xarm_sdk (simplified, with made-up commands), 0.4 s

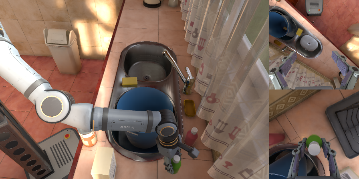R 425 -730 999, 9 -29 -95, -96 -28 0, 46. L 607 -19 1424, 0 0 -100, 0 100 0, 106. Camera 146 -854 1708, 40 54 -74, 80 -60 0
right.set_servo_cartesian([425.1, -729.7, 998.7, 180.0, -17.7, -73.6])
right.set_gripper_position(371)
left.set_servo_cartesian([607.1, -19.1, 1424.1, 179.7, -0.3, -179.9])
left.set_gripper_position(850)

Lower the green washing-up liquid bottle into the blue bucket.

right.set_servo_cartesian([425.4, -729.6, 999.6, 180.0, -17.7, -73.6])
right.set_gripper_position(324)
left.set_servo_cartesian([608.3, -19.6, 1423.6, 179.7, -0.3, -179.9])
